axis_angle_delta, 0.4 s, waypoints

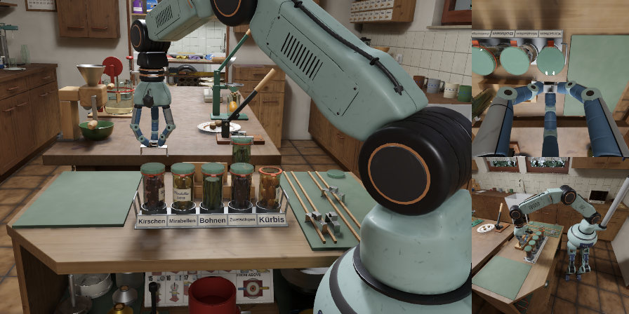R 171 -618 196, 0 -1 -100, 64 -77 1, 12, tips 0 -19 146, 16 10 146, -3 2 144. Base. Camera 407 341 465, -42 -86 -30, -90 43 3

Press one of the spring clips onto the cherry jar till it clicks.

position: 0.9 1.9 -1.0; rotation: 0.88 -0.41 0.23 4.2; gripper: 0.0; thumb: 0.0 0.7 -0.3; index: -0.7 -0.8 -0.4; middle: 0.4 -0.3 -0.3
base: 0.0 0.0 0.0
